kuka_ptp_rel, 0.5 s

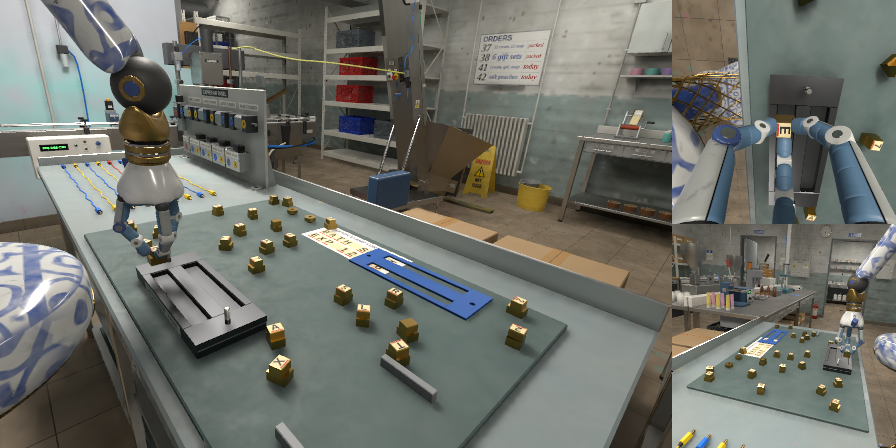R joints -70 29 -57 140 57 37 -8, 333 126 87, -2 11 -99, 91 -42 -7, 14, tips 0 -17 147, 14 9 146, -10 6 145. Torso joints 589. Base. Camera 207 -472 346, 61 71 -35, 77 -64 4

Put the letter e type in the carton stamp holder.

PTP_REL {A1 2.72, A2 0.93, A3 2.36, A4 -0.18, A5 2.62, A6 -0.27, A7 -2.69}
GRIP(0.0)
SET_index({index_x -0.2, index_y -1.0, index_z -0.5})
SET_middle({middle_x -0.8, middle_y -0.9, middle_z 0.5})
